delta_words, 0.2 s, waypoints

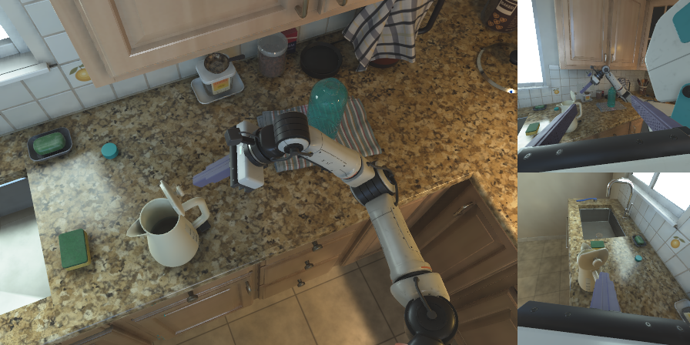R -118 857 401, -70 71 -4, -5 0 100, 0. L 3 718 -95, 10 10 99, 98 -19 -8, 128. Camera 1149, 1 90 44, 100 -1 0

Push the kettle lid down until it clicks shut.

R left 13 down 2 near 9 L right 0
